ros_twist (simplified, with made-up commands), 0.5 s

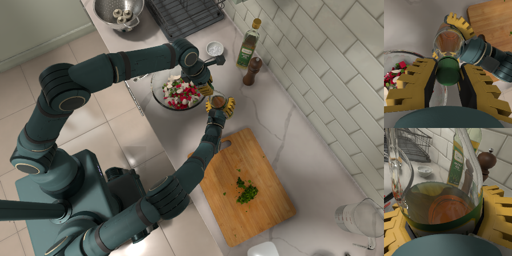R 754 114 123, 66 75 -3, 69 -59 42, 61. L 692 138 257, 34 -25 -91, -43 -90 9, 26. Camera 442 -224 1087, 15 28 -95, 89 -45 1

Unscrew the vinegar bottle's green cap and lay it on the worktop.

right_twist: {linear: {x: 0.000, y: 0.000, z: 0.000}, angular: {x: 0.00, y: 0.00, z: 0.00}}
right_gripper: {position: 0.052}
left_twist: {linear: {x: -0.008, y: 0.007, z: 0.020}, angular: {x: -0.16, y: 0.12, z: 0.42}}
left_gripper: {position: 0.004}
